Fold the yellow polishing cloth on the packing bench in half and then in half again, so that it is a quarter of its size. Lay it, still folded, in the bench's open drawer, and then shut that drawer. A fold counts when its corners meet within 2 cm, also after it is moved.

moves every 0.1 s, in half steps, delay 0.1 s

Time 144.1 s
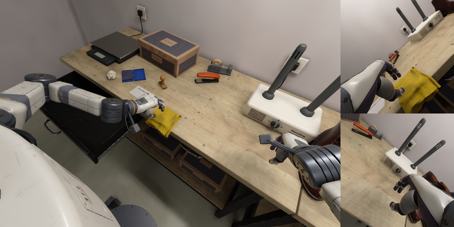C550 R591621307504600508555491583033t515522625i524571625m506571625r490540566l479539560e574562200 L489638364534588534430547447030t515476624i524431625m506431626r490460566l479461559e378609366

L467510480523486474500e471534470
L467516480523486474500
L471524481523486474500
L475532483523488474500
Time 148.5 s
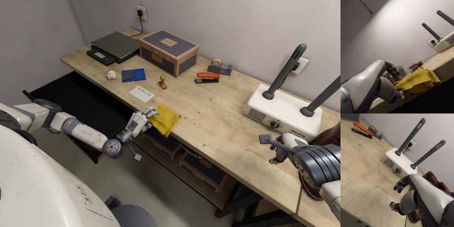C550 R591621307504600508555491583033t515522625i524571625m506571625r490540566l479539560e574562200 L485649364553550569469587460042t515481625i524425626m506425626r490460566l479461559e376629352

L497504495t500495500i500506500m500505500
L497506495i500505500m500505500
L496506497t500496500i500506500m500505500
L497504495t499495500i500506500m500506500e504498503
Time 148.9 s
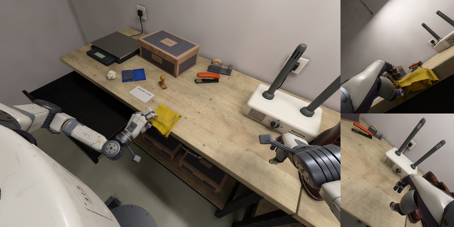C550 R591621307504600508555491583033t515522625i524571625m506571625r490540566l479539560e574562200 L484650363553550569469587460028t516475625i524433626m506432626r490460566l479461559e376629351

L497504495t499495500i500506500m500506500
L499504496t500495500i500506500m500506500
L498506498t500495500i500506500m500506500
L496506497t500495500i500506500m500506500
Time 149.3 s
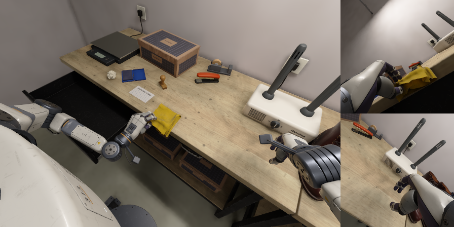C550 R591621307504600508555491583033t515522625i524571625m506571625r490540566l479539560e574562200 L484651362553550569469587460015t515469625i524440626m506439626r490460566l479461559e376629352

L497506495t500495500i500506500m500506500
L497504495t500494500i500506500m500506500
L497504495t500494500i500507499m500506500
L496504497t500494499i500506498m500506499
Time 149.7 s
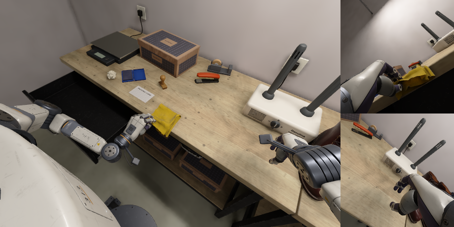C550 R591621307504600508555491583033t515522625i524571625m506571625r490540566l479539560e574562200 L483652361553550569469587460001t515463625i524447626m506447626r490460566l479461559e376630351

L496506497t500493499m500505499
L496506497i499503499
L497504495t501494498m500503498
Lt501489496i497505498m499506496r500499498l500500498
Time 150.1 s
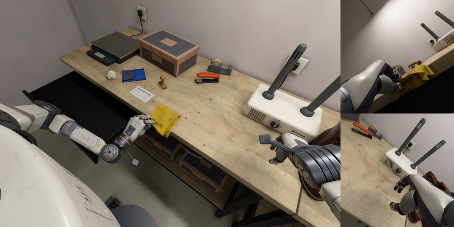C550 R591621307504600508555491583033t515522625i524571625m506571625r490540566l479539560e574562200 L482653360553550569469587460000t515461625i525450625m506450627r490460566l479461559e375630351

L500502498t501487495i497506498m499507496r500500497
Ll501500497
Lt502487496r499500497
Ll501499498
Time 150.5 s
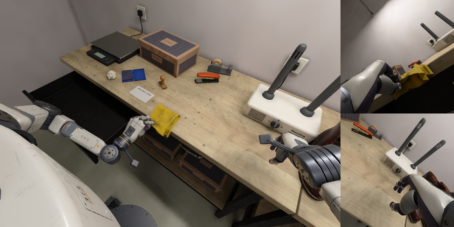C550 R591621307504600508555491583033t515522625i524571625m506571625r490540566l479539560e574562200 L482653360553550569469587460000t514461625i524451625m506450626r491460563l479461557e375630350

Lr500500497l500500498
Ll500500498
L500492502r500499497l500500498
L502482502498500502500r500499497l500499498
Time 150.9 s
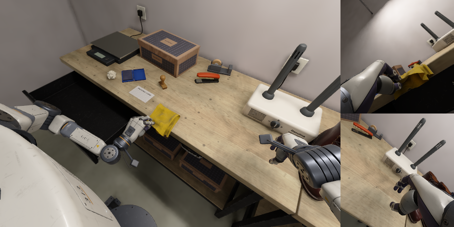C550 R591621307504600508555491583033t515522625i524571625m506571625r490540566l479539560e574562200 L482653360553550569469587460000t514461625i523451625m506450626r490460560l479460554e375630350

L504474503l500499498
L504470503498500502500r500499498
L502470502l500499499
L502470502498498502500r499499499l500499499
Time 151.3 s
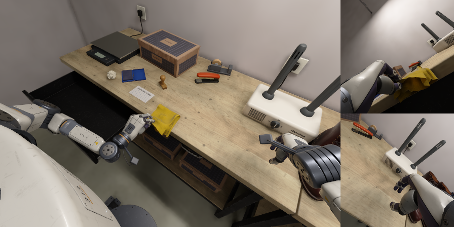C550 R591621307504600508555491583033t515522625i524571625m506571625r490540566l479539560e574562200 L483649360552552568468586459000t514461625i523451625m506450626r490459557l478459552e375629351

L500470502r499499499
L500470500498500502500e502488511
L500478500
L500490500r500499500
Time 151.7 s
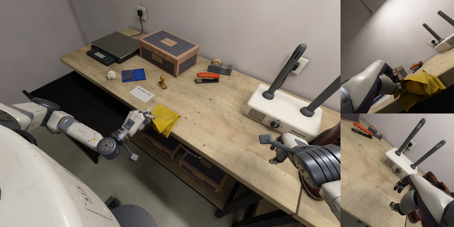C550 R591621307504600508555491583033t515522625i524571625m506571625r490540566l479539560e574562200 L483642361551553567468585458000t514461625i523451625m506450626r490458556l478458551e375627353

hold
hold
Le508492512
Le521476530
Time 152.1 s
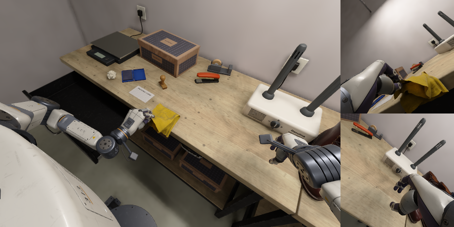C550 R591621307504600508555491583033t515522625i524571625m506571625r490540566l479539560e574562200 L483641361551553567468585458000t514461625i523451625m506450626r490457556l478458551e375626353

Le531464542
Le535458543
Le540458540
Le542458538
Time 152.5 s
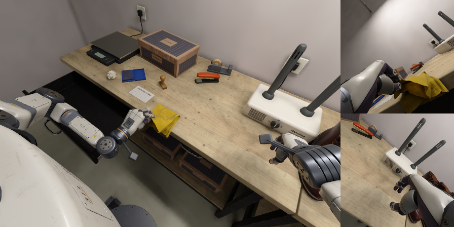C550 R591621307504600508555491583033t515522625i524571625m506571625r490540566l479539560e574562200 L483641361552553567468585458000t514461625i523451625m506450626r490457556l478458551e380620361

Le544456536
Le547454535
Le551454532
Le556454528
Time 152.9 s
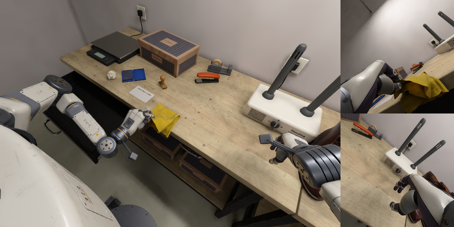C550 R591621307504600508555491583033t515522625i524571625m506571625r490540566l479539560e574562200 L483641361552553567468585458000t514461625i523451625m506450626r490457556l478458551e389611369

Le559452525
Le561452521
Le564450518
Le565452514
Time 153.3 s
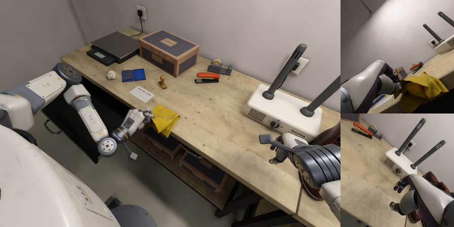C550 R591621307504600508555491583033t515522625i524571625m506571625r490540566l479539560e574562200 L483641361552553567468585458000t514461625i523451625m506450626r490457556l478458551e401601374

Le546468506
hold
hold
hold
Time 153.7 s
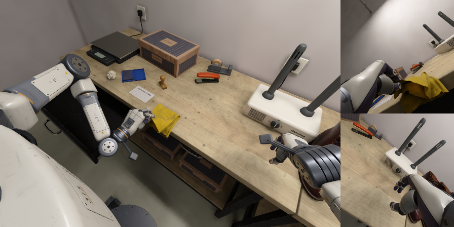C550 R591621307504600508555491583033t515522625i524571625m506571625r490540566l479539560e574562200 L483641361552553567468585458000t514461625i523451625m506450626r490457556l478458551e410594376

hold
L500502500
L498514498e491518496
L496528497502500498500e481538491
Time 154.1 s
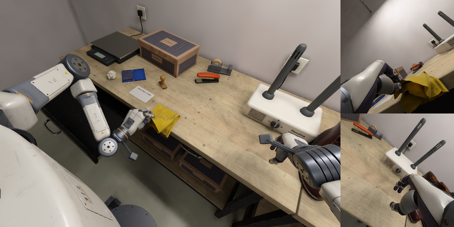C550 R591621307504600508555491583033t515522625i524571625m506571625r490540566l479539560e574562200 L483641361551553567468585458000t514461625i523451625m506450626r490457556l478458551e410594376

L496534497503500496500e476546488
L496536499503500496500e476546486
L496536499502500498500e476542486
L498532498502500498500e478538486
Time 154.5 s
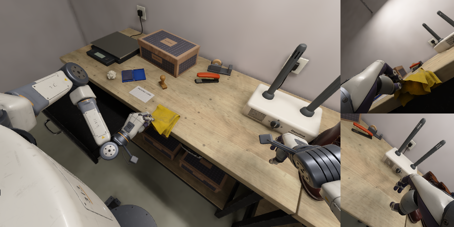C550 R591621307504600508555491583033t515522625i524571625m506571625r490540566l479539560e574562200 L482648360552551568469586459000t514461625i523451625m506450626r490457556l478458551e406603374

L498520500502500498500e486524489
L500508500
hold
hold
